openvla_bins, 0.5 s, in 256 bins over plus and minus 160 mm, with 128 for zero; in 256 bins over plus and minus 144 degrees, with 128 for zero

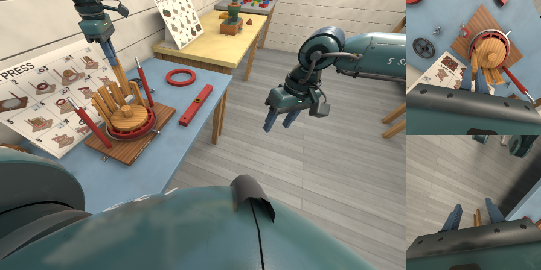R 219 -29 438, -1 63 77, -97 20 -17, 54. L -314 -262 522, -1 64 77, 9 77 -63, 9. Base. Head 14 51. Camera 1220, 0 -63 -77

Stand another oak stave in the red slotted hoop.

128 128 128 128 128 128 126 128 153 159 128 128 128 0 128 128 128 128 128
